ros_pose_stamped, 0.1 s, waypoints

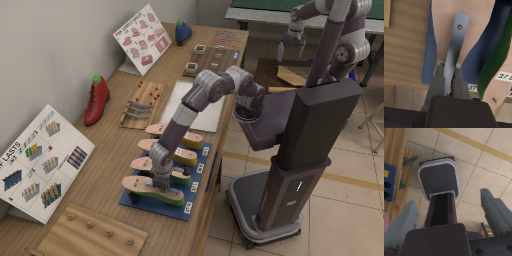R 320 -135 1111, 0 0 -100, 0 -100 0, 94. L -171 614 988, 4 7 -100, 87 -49 0, 13. Base. Camera -734 604 1946, 65 -13 -75, -25 -97 -4
right_pose: {position: {x: 0.3204, y: -0.1351, z: 1.1107}, orientation: {x: 1.000, y: 0.000, z: 0.000, w: 0.001}}
right_gripper: {position: 0.0940}
left_pose: {position: {x: -0.1708, y: 0.6142, z: 0.9876}, orientation: {x: -0.864, y: -0.503, z: -0.032, w: 0.019}}
left_gripper: {position: 0.0132}
base: {forward: 0.0000, left: 0.0000, turn_left: 0.000}

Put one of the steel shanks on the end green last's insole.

right_pose: {position: {x: 0.3211, y: -0.1351, z: 1.1105}, orientation: {x: 1.000, y: 0.000, z: 0.000, w: 0.000}}
left_pose: {position: {x: -0.1708, y: 0.6133, z: 0.9787}, orientation: {x: -0.863, y: -0.503, z: -0.034, w: 0.018}}
left_gripper: {position: 0.0000}
